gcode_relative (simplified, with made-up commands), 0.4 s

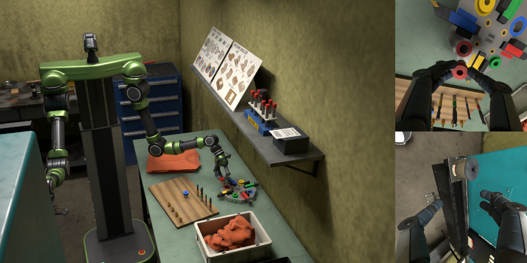R 777 -341 250, 67 -7 -74, 74 -7 67, 70, tips 0 -44 146, 12 43 147, -12 43 147. L 418 617 104, 10 4 -99, 92 37 11, 20, tips 0 19 144, 12 -16 146, -12 -21 147. Base. Camera 2133 -184 1386, -83 31 -46, 36 93 -1

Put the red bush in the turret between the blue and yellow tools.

T1 G91 G1 X0.0 Y0.3 Z0.1 A0.0 B0.0 C0.0 S70.3
T2 G91 G1 X0.6 Y15.5 Z-16.2 A0.0 B-0.5 C3.7 S5.5
